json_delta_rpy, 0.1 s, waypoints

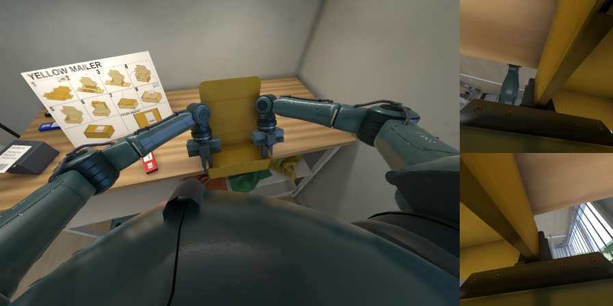R 388 -225 810, -52 2 -85, -2 -100 -1, 10. L 399 0 807, -45 1 -89, -3 -100 0, 9. Base. Head -13 54. Camera 96 -14 1302, 58 -13 -80, -22 -98 0

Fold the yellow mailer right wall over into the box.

{"right": {"position": {"x": -10.2, "y": -5.9, "z": -17.3}, "rotation": {"roll": 0.0, "pitch": 8.4, "yaw": 0.0}, "grip": 0.06}, "left": {"position": {"x": -1.1, "y": 0.5, "z": -10.0}, "rotation": {"roll": 0.0, "pitch": 1.1, "yaw": 0.3}, "grip": 0.00}, "base": {"forward": 0.3, "left": -0.1, "turn_left": 0.0}, "head": {"pan": 0.1, "tilt": -0.6}}
